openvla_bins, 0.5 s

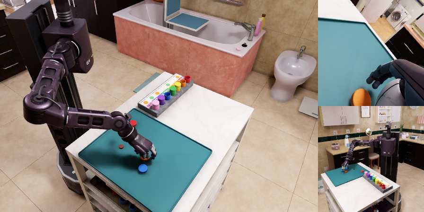R -58 198 953, -1 74 67, 95 21 -22, 49, tips 13 8 104, 20 69 105, 5 70 106, -8 34 55, -18 33 50. Base. Camera 823, 1 -74 -67

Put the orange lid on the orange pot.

128 135 134 128 128 128 99 128 134 128 128 120 128 128 120 128 128 128 128 128 128 128 128 128 128
